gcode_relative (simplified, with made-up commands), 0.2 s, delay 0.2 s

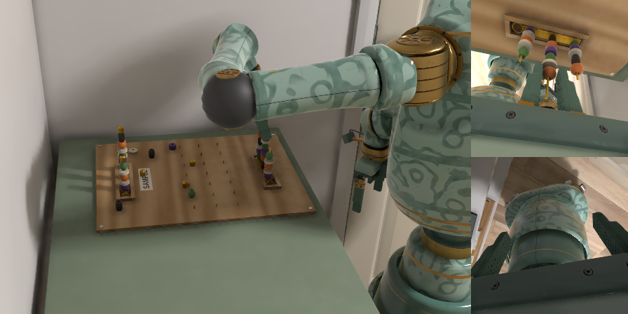R 228 -60 715, 0 0 -100, 0 -100 0, 110. L 391 187 947, -23 -25 -94, 73 -68 0, 19. Base. Camera -252 1215 1583, 49 -71 -50, -81 -59 3

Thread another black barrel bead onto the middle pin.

T2 G91 G1 X6.2 Y6.3 Z2.8 A0.0 B0.0 C0.0 S32.2
